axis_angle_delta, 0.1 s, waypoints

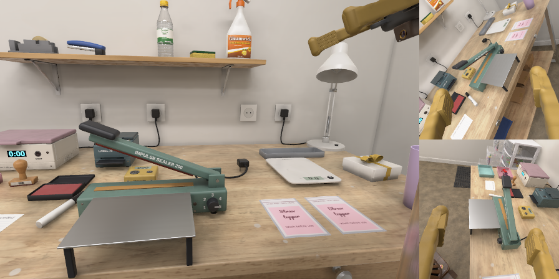R 220 -447 1242, 76 52 -39, 54 -84 -8, 100. L 424 66 1211, 2 -94 -34, -94 10 -32, 100. Head -52 13. Camera 148 -73 1170, 60 -76 -24, -79 -62 1

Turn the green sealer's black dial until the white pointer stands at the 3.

right position: 0.0 0.0 0.7
left position: 0.0 0.0 0.7; rotation: -0.16 0.01 0.99 0.1
